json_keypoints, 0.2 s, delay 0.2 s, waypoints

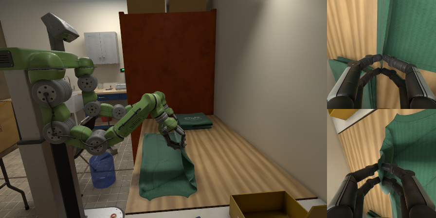R 617 -187 157, 52 -8 -85, -84 13 -53, 0, tips 18 -10 145, 18 6 144, -18 8 144, -18 -9 144. L 642 309 78, 42 0 -91, -91 1 -42, 0, tips 18 9 144, 18 -6 143, -18 -7 143, -18 7 143. Base. Camera 505 -934 533, 5 97 -25, 100 -6 -5
{"right": {"points": [554.2, -176.9, 259.4, 625.4, -187.9, 162.9, 608.3, -185.3, 152.1], "thumb": [17.5, -10.4, 145.0], "index": [18.4, 6.1, 143.6], "middle": [-18.4, 7.7, 143.9], "ring": [-18.4, -8.7, 144.3]}, "left": {"points": [591.9, 309.1, 187.5, 632.8, 308.9, 74.2, 651.0, 308.8, 82.5], "thumb": [18.3, 8.8, 144.2], "index": [18.4, -6.0, 142.7], "middle": [-18.4, -7.3, 143.4], "ring": [-18.4, 7.2, 143.2]}, "base": [0.0, 0.0, 0.000]}

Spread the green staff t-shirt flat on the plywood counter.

{"right": {"points": [528.2, -173.7, 238.9, 600.4, -188.8, 143.7, 583.9, -185.6, 132.9], "thumb": [18.3, 9.9, 134.5], "index": [18.4, -21.2, 127.6], "middle": [-18.4, -20.9, 127.0], "ring": [-18.4, 20.5, 126.9]}, "left": {"points": [578.7, 308.5, 178.0, 623.9, 308.3, 66.4, 641.8, 308.1, 75.4], "thumb": [18.3, -9.9, 134.1], "index": [18.4, 19.2, 127.5], "middle": [-18.4, 19.7, 127.3], "ring": [-18.4, -19.5, 127.3]}, "base": [0.7, 0.0, 0.000]}
